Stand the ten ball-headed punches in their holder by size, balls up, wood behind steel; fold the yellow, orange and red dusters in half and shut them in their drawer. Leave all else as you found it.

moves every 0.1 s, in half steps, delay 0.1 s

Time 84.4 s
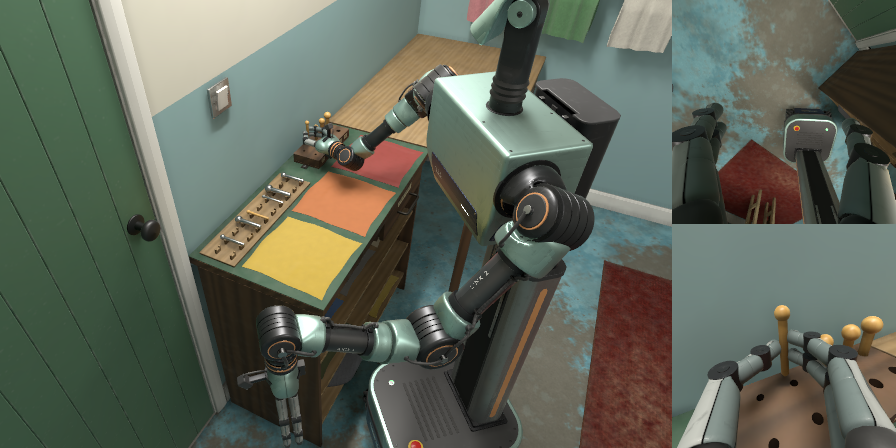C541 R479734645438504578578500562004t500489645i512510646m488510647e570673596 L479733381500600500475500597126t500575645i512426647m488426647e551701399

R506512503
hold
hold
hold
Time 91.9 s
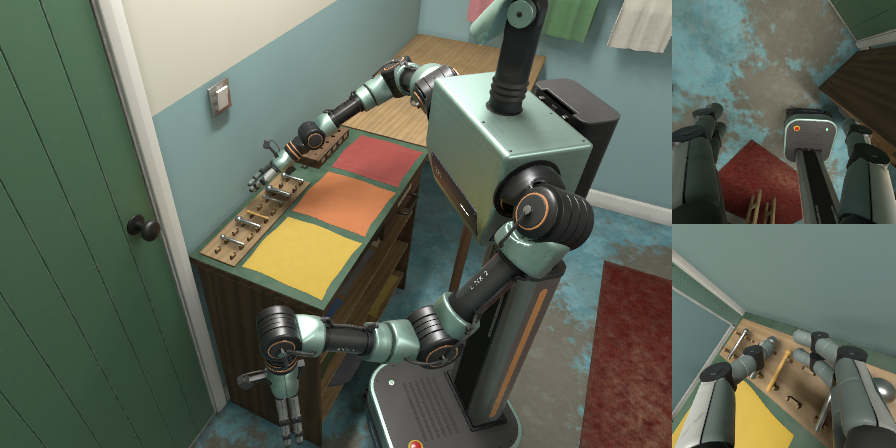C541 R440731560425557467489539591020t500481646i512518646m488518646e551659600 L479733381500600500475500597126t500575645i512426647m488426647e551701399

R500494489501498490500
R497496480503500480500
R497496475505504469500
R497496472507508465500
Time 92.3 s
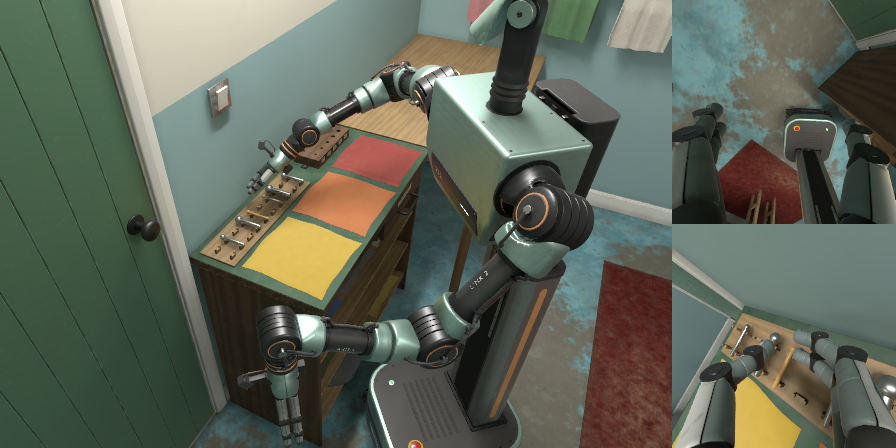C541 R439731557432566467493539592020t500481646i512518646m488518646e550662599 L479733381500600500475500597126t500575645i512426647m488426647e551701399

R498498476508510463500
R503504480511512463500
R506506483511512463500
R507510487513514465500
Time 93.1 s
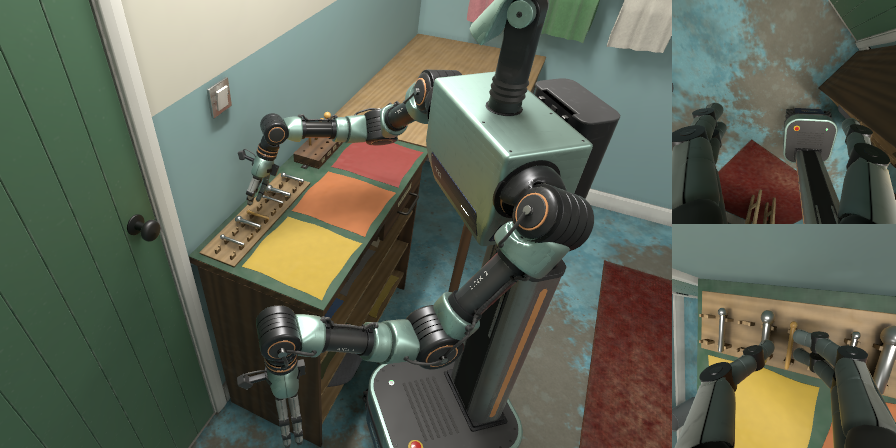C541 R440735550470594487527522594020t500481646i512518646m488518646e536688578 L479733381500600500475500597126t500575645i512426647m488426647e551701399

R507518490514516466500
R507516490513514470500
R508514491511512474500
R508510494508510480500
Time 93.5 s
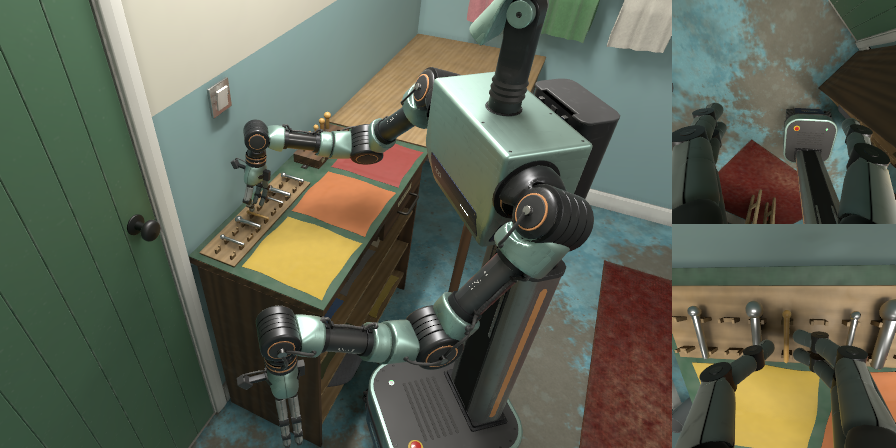C541 R441739549492600496540507591020t500481646i512518646m488518646e526694562 L479733381500600500475500597126t500575645i512426647m488426647e551701399

R507506496507508487500
R504502499504504493500
R501498499
hold
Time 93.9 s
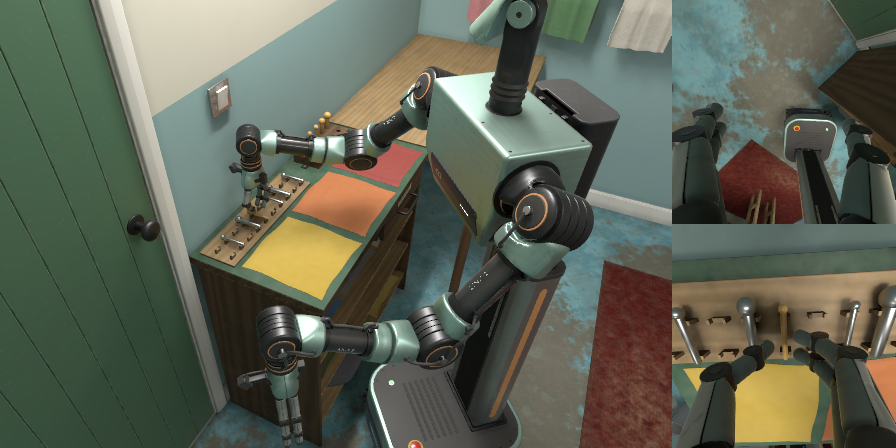C541 R442741548500600500544500590020t500481646i512518646m488518646e521694556 L479733381500600500475500597126t500575645i512426647m488426647e551702399

hold
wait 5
R503502500
R503508500
R503516500
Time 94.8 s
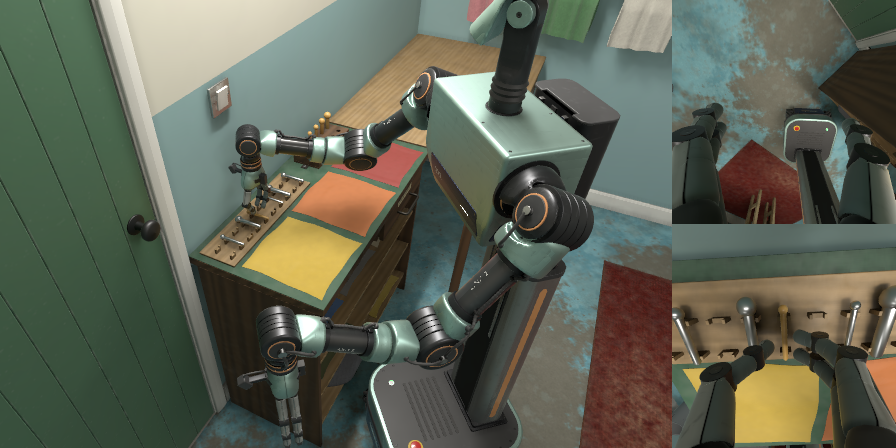C541 R442742548500600500544500590020t500481646i512518646m488518646e521694556 L479733381500600500475500597126t500575645i512426647m488426647e551701399

R503520500
R503522500
R503522500
R501518499
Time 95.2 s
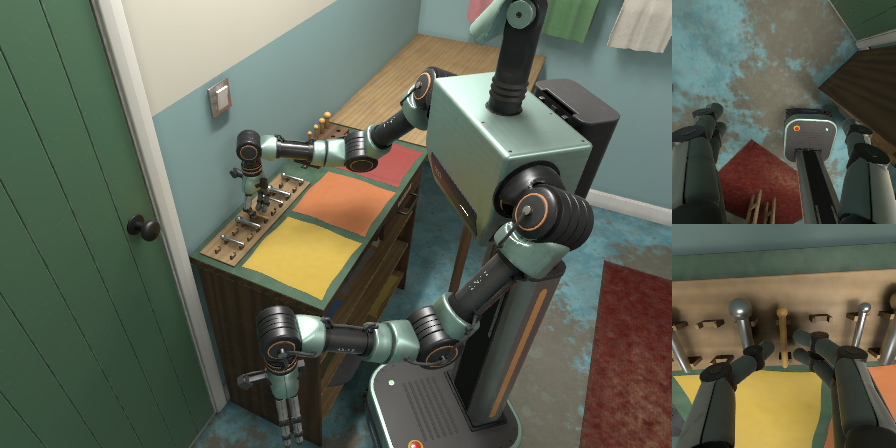C541 R442746548500600500544500590020t500481646i512518646m488518646e521695555 L479733381500600500475500597126t500575645i512426647m488426647e551701399

R501512499
R503506500
hold
hold
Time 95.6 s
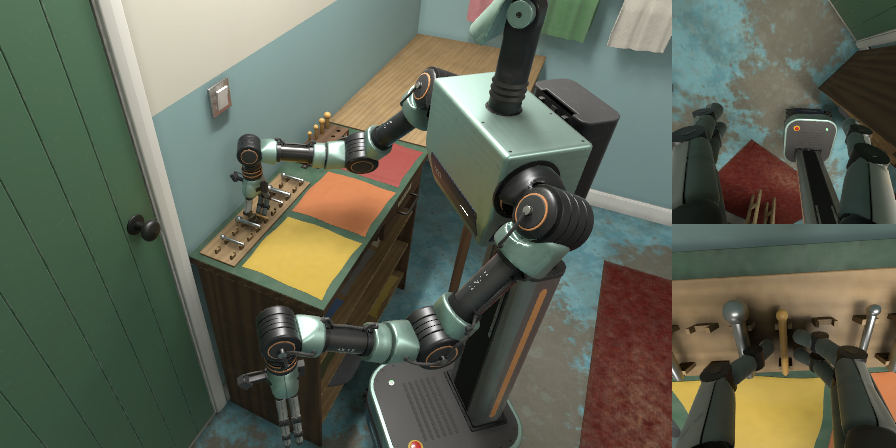C541 R442749548500600500544500590020t500481646i512518646m488518646e522696554 L479733381500600500475500597126t500575645i512426647m488426647e551701399

R501496499t500505500i500496500m500496500
Rt500506499i500495500m500495500
Rt500506499
Rt500505500i500495500m500495500
Rt500504500i500495500m500495500
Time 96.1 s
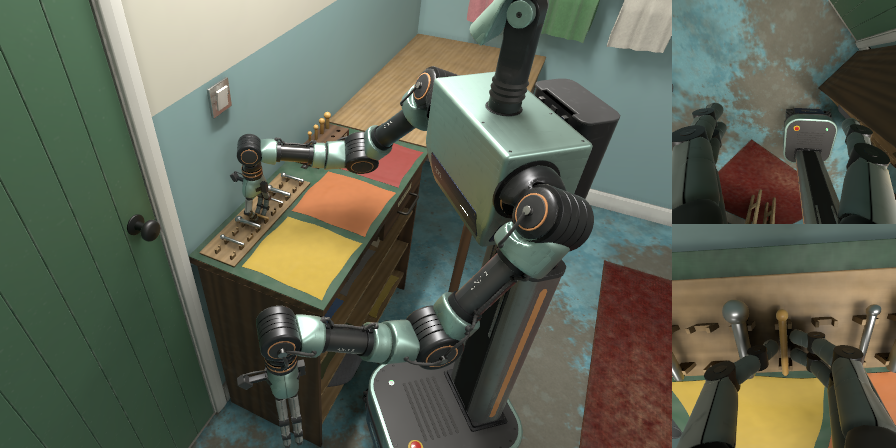C541 R442749548500600500544500590011t500486645i512514646m488514646e522696554 L479733381500600500475500597126t500575645i512426647m488426647e551702399

Rt500504500i500495500m500495500
Rt500500499i500498500m500499500
Rt500505498i500497498m500497498
Rt500510496i500493497m500493497
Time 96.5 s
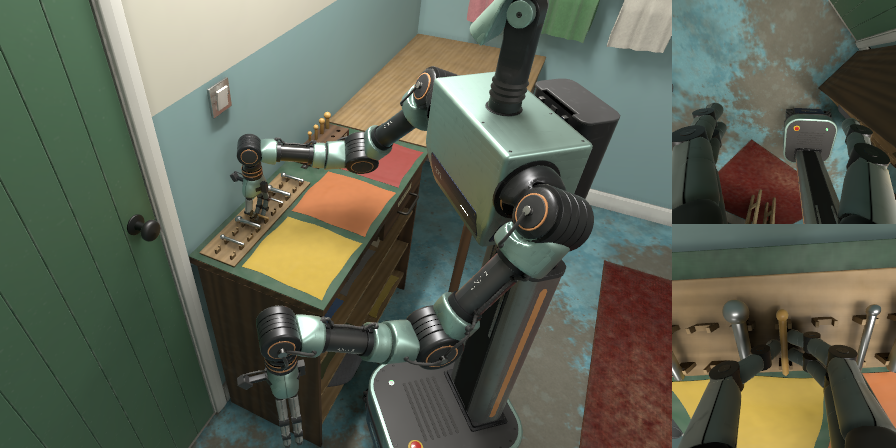C541 R442749548500600500544500590005t500488646i512511647m488511647e522696554 L479733381500600500475500597126t500575645i512426647m488426647e551701399

Rt500513494i500491496m500490496
hold
Ri500490496
Rt500511495
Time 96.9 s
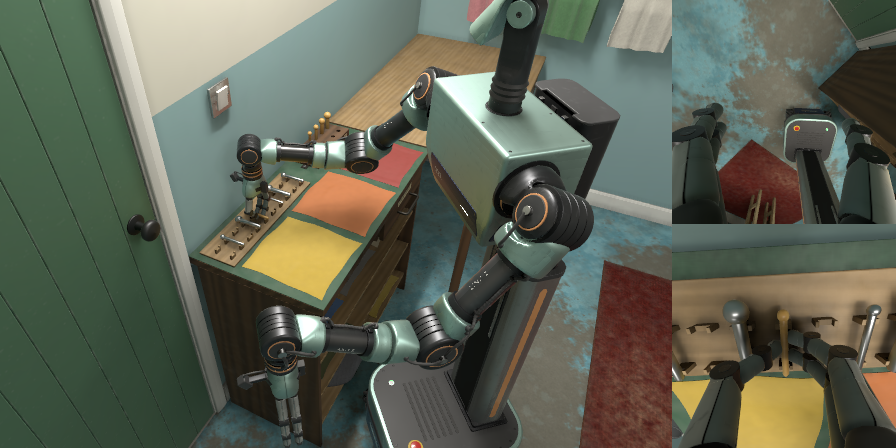C541 R442749548500600500544500590002t500491645i512510646m488510646e522696554 L479733381500600500475500597126t500575645i512426647m488426647e551701399

Rm500490496
hold
R503496500
R503490500
R503484500
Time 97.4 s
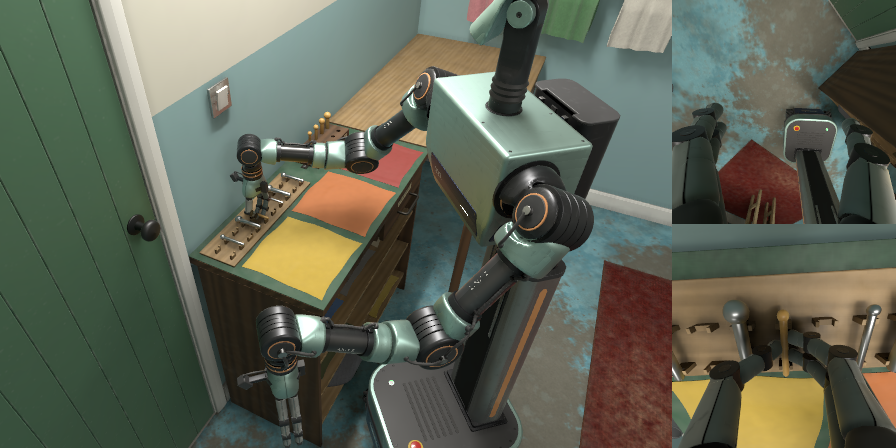C541 R442749548500600500544500590002t500491645i512510646m488510646e522696554 L479733381500600500475500597126t500575645i512426647m488426647e551701399

R503476500
R503468500499500501500
R501464501494498509500
R500466503492494517500
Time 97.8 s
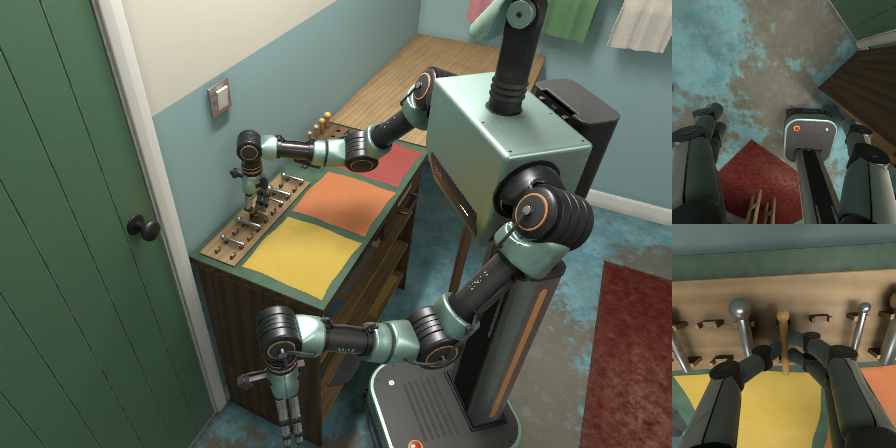C541 R442745548500600500544500590002t500491645i512510646m488510646e522695555 L479733381500600500475500597126t500575645i512426647m488426647e551702399

R500472506489488526500
R501474507486486531500
R500476508483486534500
R499476507483486534500
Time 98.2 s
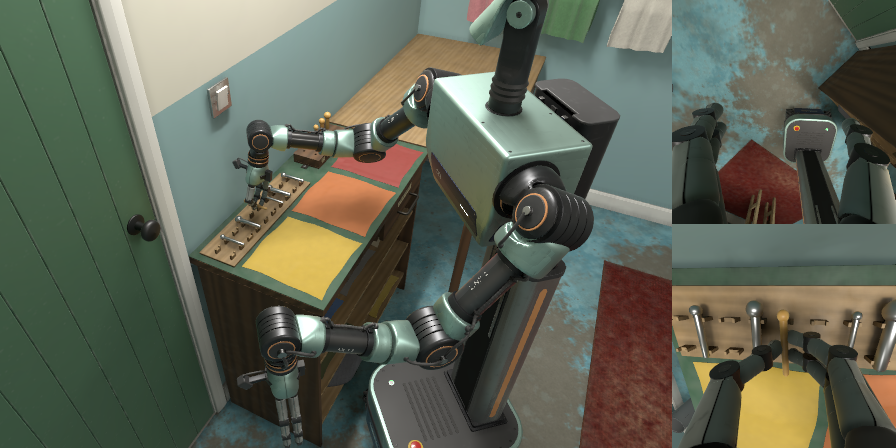C541 R441739549484598492537513592002t500491645i512510646m488510646e529693566 L479733381500600500475500597126t500575645i512426647m488426647e551702399

R499478507483486534500
R499478507485486535500
R499480510485488535500
R500482511485488535500
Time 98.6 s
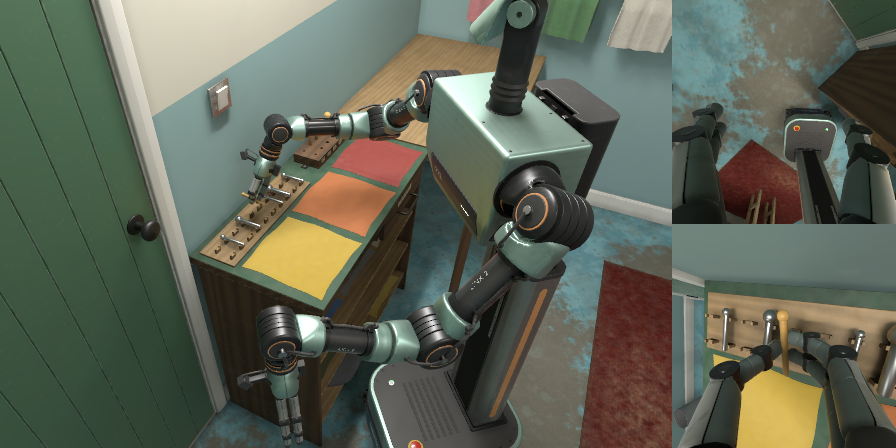C541 R440734551462590480523530593002t500491645i512510646m488510646e540685582 L479733381500600500475500597126t500575645i512426647m488426647e551701399

R502486516486490537500
R502488518487492538500
R503490520489494540500
R504492524490496541500
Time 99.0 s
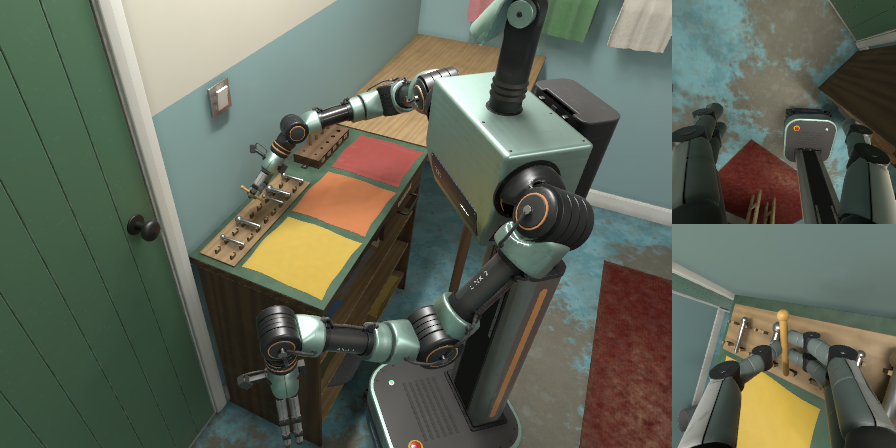C541 R439732554443576469507542590002t500491645i512510646m488510646e548671595 L479733381500600500475500597126t500575645i512426647m488426647e551701399

R509492528492500540500
R511492531495504540500
R513492521496504530500
R510494513499504518500
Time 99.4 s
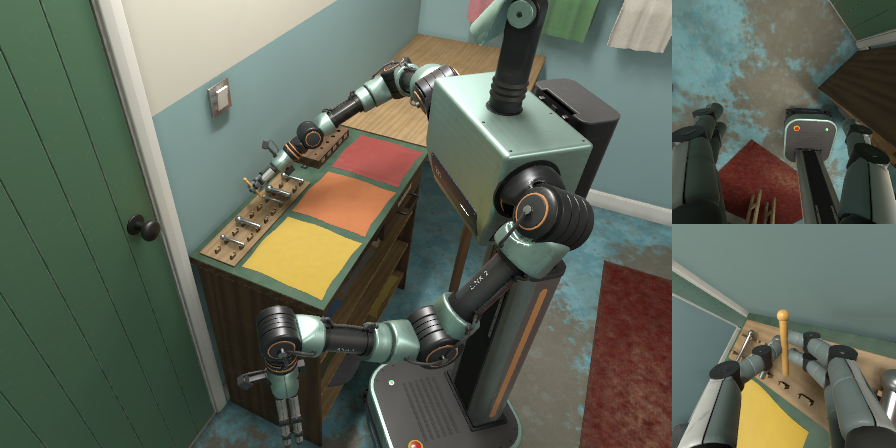C541 R440730559425556465494547588002t500491645i512510646m488510646e551659600 L479733381500600500475500597126t500575645i512426647m488426647e551701399

R507494513501506510500
R506498517503506508500e504496501 Le497498500
R509496511503506508500
R507498513501506510500
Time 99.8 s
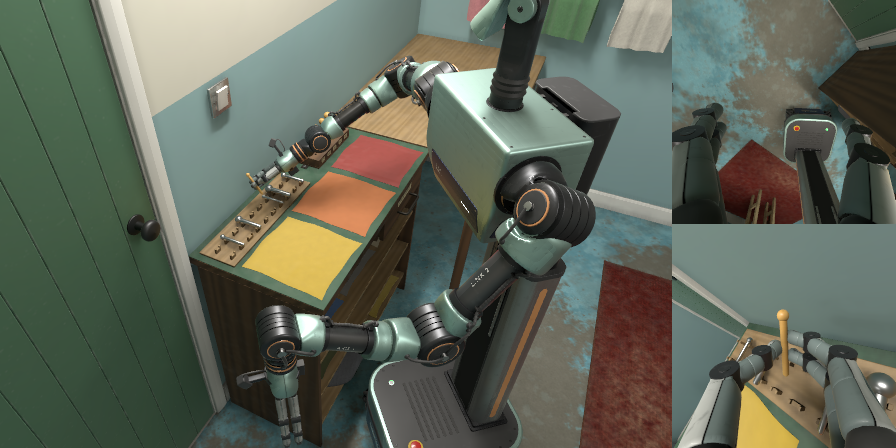C541 R441730563418548467492546588002t500491645i512510646m488510646e554659600 L478733381500600500475500597126t500575645i512426647m488426647e552700399

R504492510501504510500
R509496511500504508500t500510496
R513494524503510514500
R520494542507518521500
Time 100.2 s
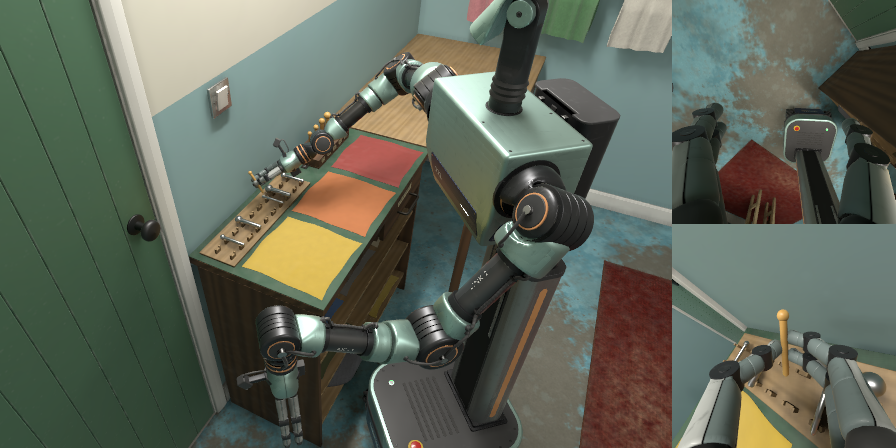C541 R442730565415543471492545589002t500491645i512510646m488510646e553657602 L479733381500600500475500597126t500575645i512426647m488426647e551701399

R526494556511524525500
R530494566514528525500
R532494571516532521500
R533496572516534518500
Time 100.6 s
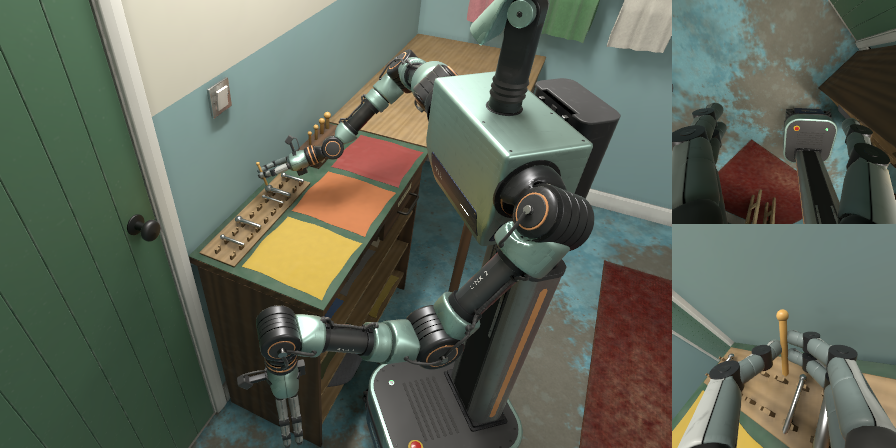C541 R446729576406530487499538593002t500490645i512510646m488510646e556656602 L479733381500600500475500597126t500575645i512426647m488426647e551701399

R532494571517534517500
R532494571517534514500
R533496572517536511500
R534498573517536508500
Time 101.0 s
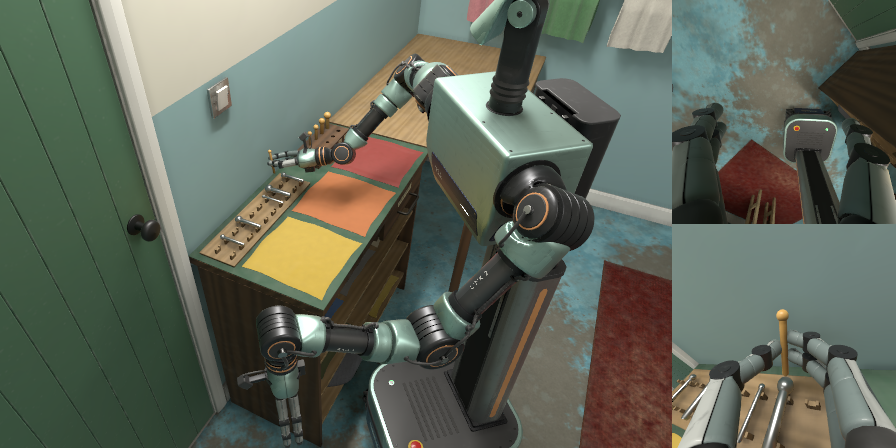C541 R453728592403519513518527594002t500490645i512510646m488510646e562659602 L479733381500600500475500597126t500575645i512426647m488426647e551701399

R536500575517538506500
R534502573517538503500
R534504571516536501500
R536506572517536500500
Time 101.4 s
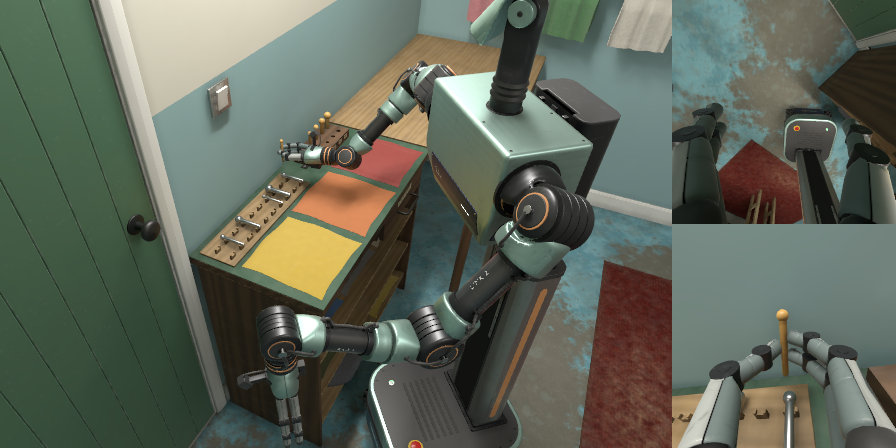C541 R460728608409513539541517590002t500490645i512510646m488510646e567664600 L479733381500600500475500597126t500575645i512426647m488426647e551701399

R536508572516538498500
R536510572516538498500
R537510570514538497500
R537510570513538496500
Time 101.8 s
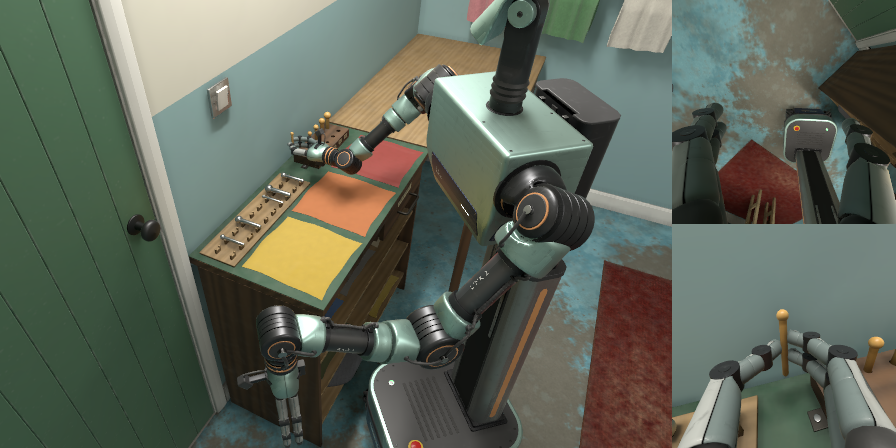C541 R466730621420509560560509579002t500490645i512510646m488510646e570671596 L479733381500600500475500597126t500575645i512426647m488426647e551701399

R530512558510532496500
R520516539508522497500
R511516520504512499500
R506514506
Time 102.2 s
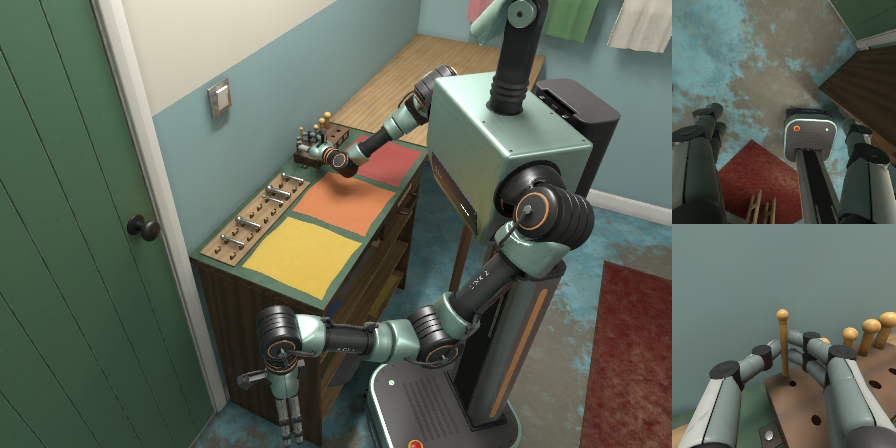C541 R473734636438505578578500562002t500490645i512510646m488510646e570678592 L479733381500600500475500597126t500575645i512426647m488426647e551701399

R503508500
R503504497
hold
hold
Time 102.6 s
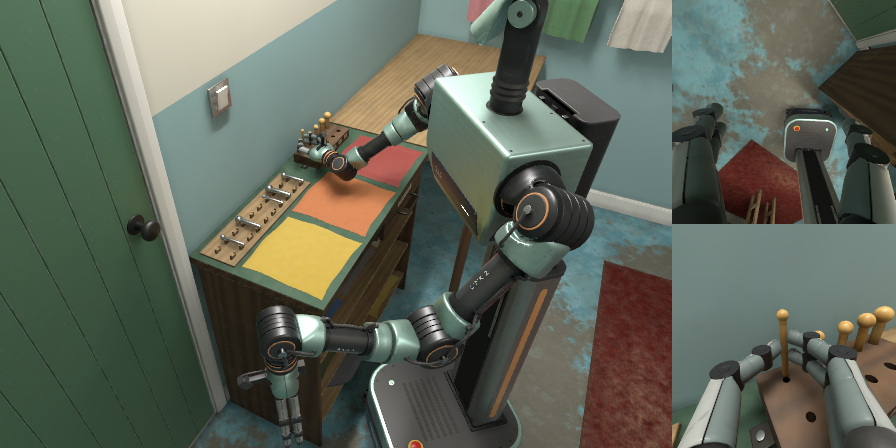C541 R474736636440505580580499560002t500490645i512510646m488510646e570682590 L479733381500600500475500597126t500575645i512426647m488426647e551701399

R501496499
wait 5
R503498500
R504502499
R504506499
R504508499
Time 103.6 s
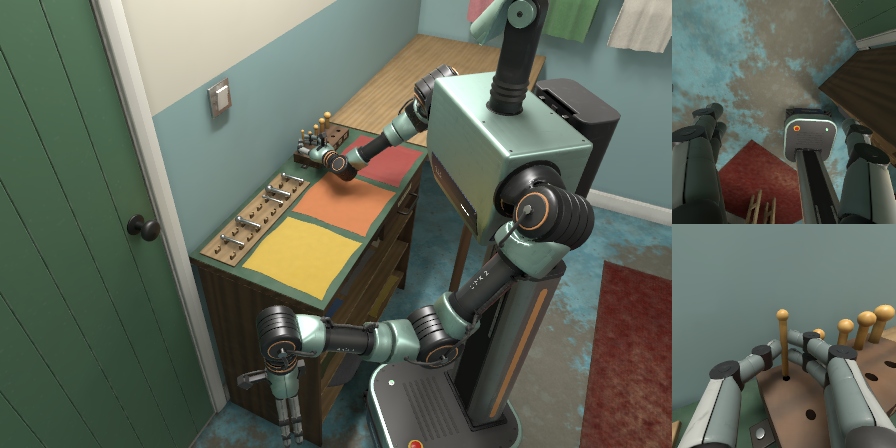C541 R474737636440505580580499560002t500490645i512510646m488510646e570682589 L479733381500600500475500597126t500575645i512426647m488426647e551701399

R503508500
R503508500
R501508499
R501508499
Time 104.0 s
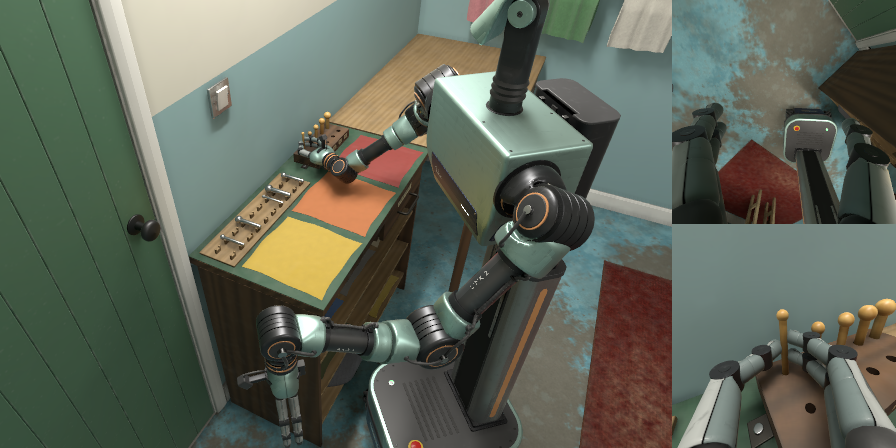C541 R474739636440505580580499560002t500490645i512510646m488510646e570684588 L479733381500600500475500597126t500575645i512426647m488426647e551701399

R501506499
R504504499
hold
hold
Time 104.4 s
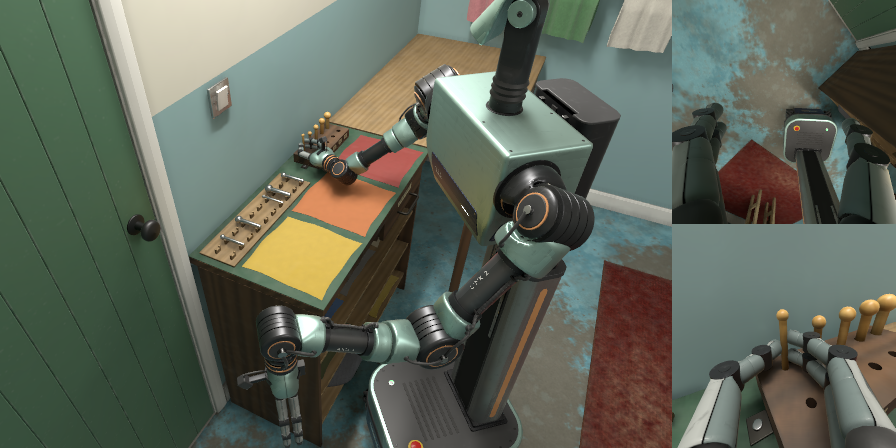C541 R474741636440505580580499560002t500490645i512510646m488510646e570686586 L479733381500600500475500597126t500575645i512426647m488426647e551701399

R501498499
hold
Rt500508497i500493497m500492497
Rt500503499i500497499m500497499
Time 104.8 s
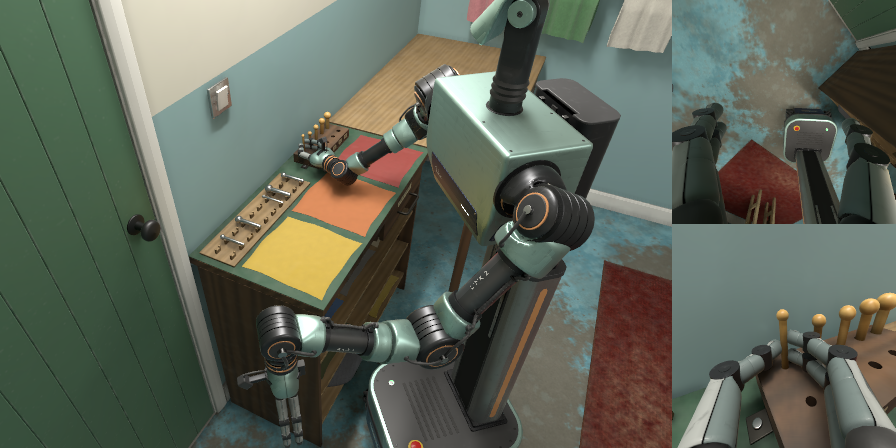C541 R474741636440505580580499560002t500490645i512510646m488510646e570686586 L479733381500600500475500597126t500575645i512426647m488426647e551701399

Rt500499500i500501500m500501500
Rt500498500i500502500m500502500
Rt500497500i500503500m500503500
Rt500496500i500504500m500504500
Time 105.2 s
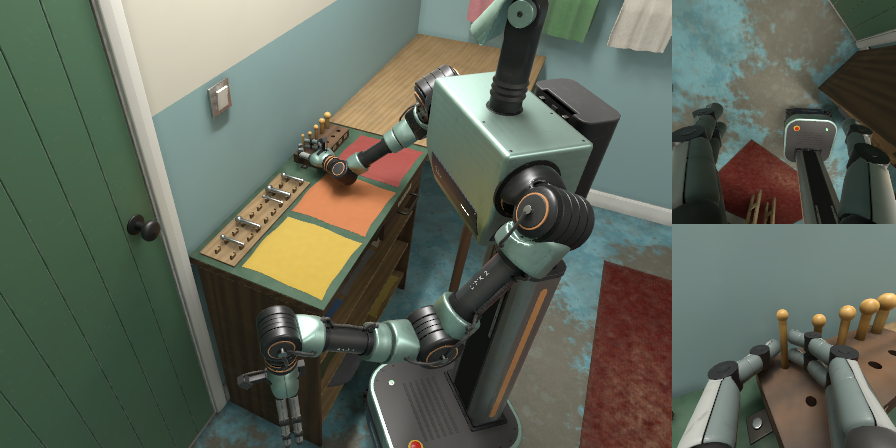C541 R474741636440505580580499560007t500488645i512512646m488511647e570686586 L479733381500600500475500597126t500575645i512426647m488426647e551701399

Rt500493500i500507500m500507500
hold
hold
hold
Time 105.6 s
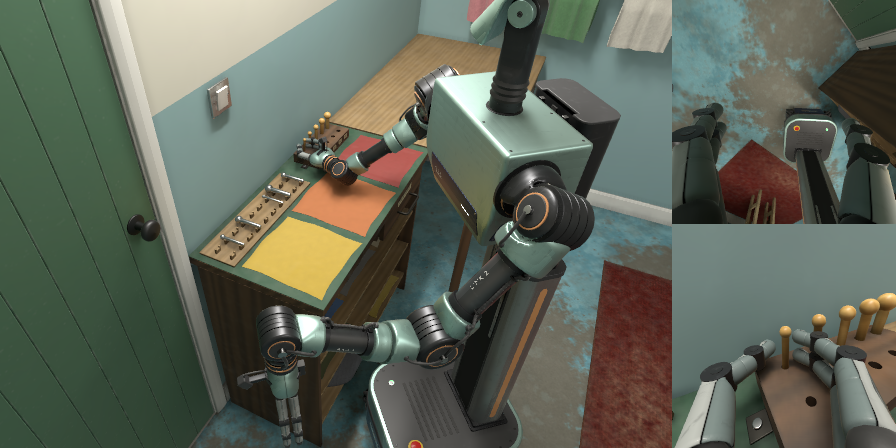C541 R474741636440505580580499560019t500481645i512518646m488518647e570686586 L479733381500600500475500597126t500575645i512426647m488426647e551701399

Rt500499500
R506496494
R510494490
R514492483
R518492479
